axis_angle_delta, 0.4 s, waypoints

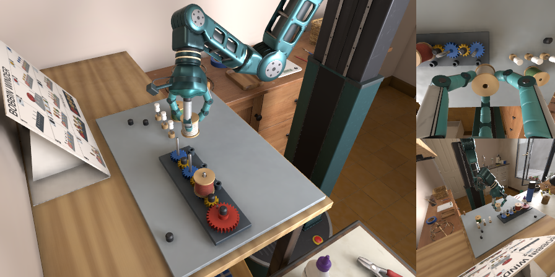R 476 0 1049, 0 0 -100, -53 -85 0, 40, tips 0 -29 152, 24 14 152, -24 14 152. Base. Camera 761 565 1537, -39 -64 -66, -86 51 1

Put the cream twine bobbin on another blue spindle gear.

position: 4.6 8.7 3.1; rotation: 0.03 -0.07 -1.00 4.0; gripper: 2.5; thumb: 0.0 0.6 -0.2; index: -1.0 -0.5 -0.4; middle: 0.9 -0.5 -0.3
base: 0.0 0.0 0.0
